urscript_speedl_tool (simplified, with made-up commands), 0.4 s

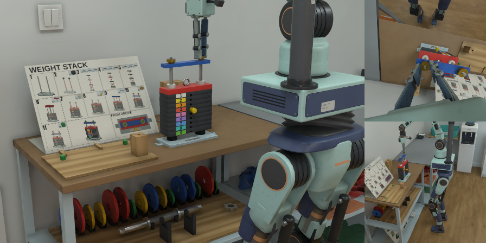R 62 212 1616, 0 100 0, -50 0 -86, 27. Base. Camera 502, 0 27 96, 100 0 0

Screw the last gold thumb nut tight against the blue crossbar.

speedl(in_tool([-0.001, 0.001, 0.000, 0.00, 0.00, -0.82]), a=5)
rq_move(185)
set_base([0.000, 0.000, 0.000])
